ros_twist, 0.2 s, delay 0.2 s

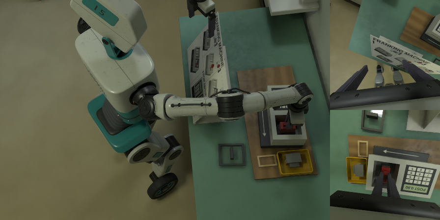R 497 -527 920, 0 -1 -100, 59 81 0, 13. L 441 -9 1110, 0 0 -100, 0 -100 0, 128. Base. Camera -160 -862 2385, 17 43 -89, 82 -56 -11

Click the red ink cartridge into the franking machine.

right_twist: {linear: {x: 0.003, y: -0.001, z: -0.022}, angular: {x: 0.00, y: 0.00, z: 0.00}}
right_gripper: {position: 0.000}
left_twist: {linear: {x: 0.000, y: 0.000, z: 0.000}, angular: {x: 0.00, y: 0.00, z: 0.00}}
left_gripper: {position: 0.128}
cmd_vel: {linear: {x: 0.000, y: 0.000}, angular: {z: 0.00}}
